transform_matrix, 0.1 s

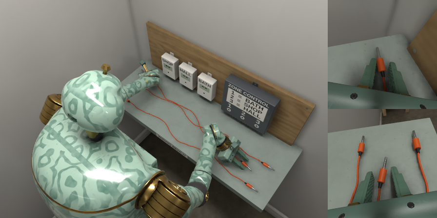R 481 -274 876, 14 -77 -63, -98 -17 -1, 34. L 618 454 875, 41 69 -59, 86 -51 0, 24. Base. Camera -105 -436 2052, 40 44 -80, 66 -75 -8
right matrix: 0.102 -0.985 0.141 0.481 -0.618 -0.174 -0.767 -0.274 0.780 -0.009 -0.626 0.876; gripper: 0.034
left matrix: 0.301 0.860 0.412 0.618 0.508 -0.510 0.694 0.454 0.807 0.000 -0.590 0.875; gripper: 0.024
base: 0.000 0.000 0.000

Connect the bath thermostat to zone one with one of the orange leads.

right matrix: 0.098 -0.985 0.145 0.482 -0.625 -0.174 -0.761 -0.274 0.774 -0.016 -0.633 0.872; gripper: 0.001
left matrix: 0.302 0.862 0.408 0.618 0.514 -0.508 0.692 0.455 0.803 0.001 -0.596 0.872; gripper: 0.000
